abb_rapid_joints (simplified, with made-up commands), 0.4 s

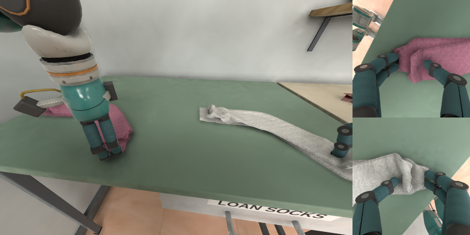R joints 79 88 -90 124 -102 58 28, 369 -317 159, 8 4 -100, -87 -49 -9, 49, tips 0 -33 146, 12 33 146, -12 34 146. L joints 64 61 -65 127 -113 88 114, 361 191 159, 8 5 -100, 81 58 9, 49, tips 0 33 146, 12 -33 146, -12 -33 147. Torso joints 472. Base. Head 9 36. Camera 193 13 360, 81 12 -58, 15 -99 0
T_ROB_R: MoveAbsJ [78.5,87.5,-90.5,124.2,-101.8,58.1,27.9], v10, fine, tool0;
T_ROB_R: g_MoveTo 49.3;
T_ROB_R: Set_thumb [0.0,-33.1,145.7];
T_ROB_R: Set_index [11.5,33.1,146.3];
T_ROB_R: Set_middle [-11.5,33.6,146.2];
T_ROB_L: MoveAbsJ [64.3,61.5,-65.3,127.0,-113.0,88.1,114.3], v10, fine, tool0;
T_ROB_L: g_MoveTo 48.5;
T_ROB_L: Set_thumb [0.0,32.9,145.8];
T_ROB_L: Set_index [11.5,-32.7,146.4];
T_ROB_L: Set_middle [-11.5,-32.6,146.6];
Set_torso [472.1];
Set_base [0.0,0.0,0.0];
Set_head [8.5,35.6];

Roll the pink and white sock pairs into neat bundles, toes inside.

T_ROB_R: MoveAbsJ [78.5,86.7,-90.2,123.4,-102.1,57.7,28.1], v20, fine, tool0;
T_ROB_R: g_MoveTo 37.4;
T_ROB_R: Set_thumb [0.0,-25.8,145.1];
T_ROB_R: Set_index [11.5,27.4,146.3];
T_ROB_R: Set_middle [-11.5,27.8,146.1];
T_ROB_L: MoveAbsJ [64.2,61.9,-65.3,126.0,-113.5,87.7,113.1], v20, fine, tool0;
T_ROB_L: g_MoveTo 34.4;
T_ROB_L: Set_thumb [0.0,24.0,144.9];
T_ROB_L: Set_index [11.5,-26.6,146.2];
T_ROB_L: Set_middle [-11.5,-25.5,146.4];
Set_base [0.2,0.2,0.0];
